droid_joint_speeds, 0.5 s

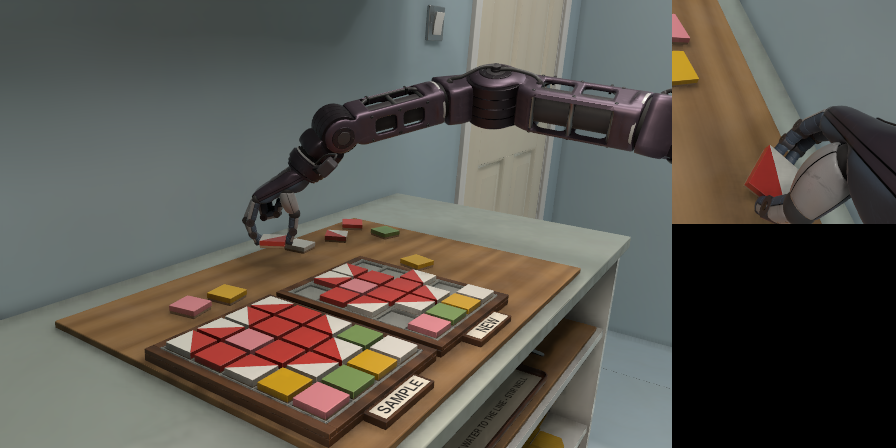R joints 101 35 -119 58 92 -43 30, 683 -257 59, -1 0 -100, 100 -3 -1, 36, tips 13 14 104, 20 62 105, 6 62 105, -8 33 51, -18 33 46. Torso joints 568. Base. Camera 581 711 360, 0 -96 -27, -100 -1 4

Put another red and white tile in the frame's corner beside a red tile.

[-0.04, 0.06, 0.24, 0.26, 0.22, -0.09, -0.69, 0.74, 0.000, 0.000, 0.000, 0.000, 0.000, 0.000, 0.000, 0.000, 0.000, 0.000, 0.000, -0.004, 0.000, 0.002, -0.004, 0.000, 0.000, 0.000, 0.000]
